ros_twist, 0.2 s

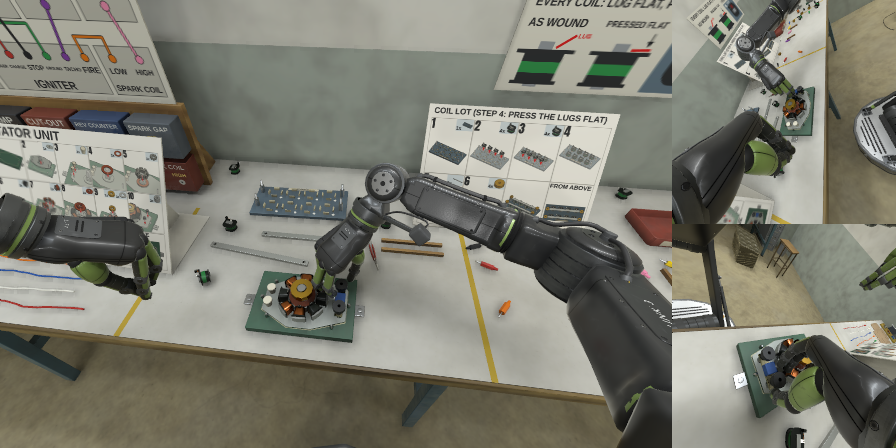R 432 -50 866, 1 1 -100, -49 87 0, 32, tips 15 23 124, 24 70 125, 6 71 125, -10 40 66, -21 39 59. L 360 247 1006, -1 0 -100, -35 93 0, 0, tips 16 -46 123, 24 -50 126, 6 -47 124, -10 -42 58, -22 -41 53. Base. Head -6 46. Camera 103 -7 1376, 69 -7 -72, -10 -100 0

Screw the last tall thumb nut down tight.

right_twist: {linear: {x: -0.001, y: 0.000, z: -0.002}, angular: {x: 0.01, y: 0.01, z: 1.03}}
right_gripper: {position: 0.024}
right_thumb: {thumb_x: 0.002, thumb_y: 0.027, thumb_z: 0.001}
right_index: {index_x: 0.000, index_y: -0.020, index_z: 0.000}
right_middle: {middle_x: 0.000, middle_y: -0.021, middle_z: -0.001}
right_ring: {ring_x: 0.000, ring_y: 0.000, ring_z: 0.000}
right_little: {little_x: 0.000, little_y: 0.000, little_z: 0.000}
left_twist: {linear: {x: 0.001, y: 0.003, z: -0.001}, angular: {x: 0.00, y: 0.00, z: 0.00}}
left_gripper: {position: 0.000}
left_thumb: {thumb_x: 0.000, thumb_y: 0.000, thumb_z: 0.000}
left_index: {index_x: 0.000, index_y: 0.000, index_z: 0.000}
left_middle: {middle_x: 0.000, middle_y: 0.000, middle_z: 0.000}
left_ring: {ring_x: 0.000, ring_y: 0.000, ring_z: 0.000}
left_little: {little_x: 0.000, little_y: 0.000, little_z: 0.000}
cmd_vel: {linear: {x: 0.000, y: 0.000}, angular: {z: 0.00}}
head: {pan: 0.00, tilt: 0.00}
